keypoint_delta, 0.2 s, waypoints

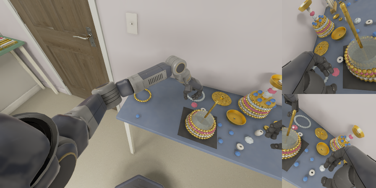R 439 415 149, 0 100 0, 36 0 93, 19, tips 15 30 125, 24 64 125, 7 64 125, -10 40 66, -21 39 60. L 260 518 414, 2 100 -2, -99 2 -11, 24, tips 15 -27 124, 23 -66 125, 6 -66 125, -10 -41 66, -21 -39 60. Base. Camera 630, 0 76 65, 100 0 0

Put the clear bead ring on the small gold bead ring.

R500500500502500504498500496t500501500i500500500m500500500r500500500l500500500 L514517520498500496504500512t500500500i500500500m500500500r500500500l500500500 B500500500
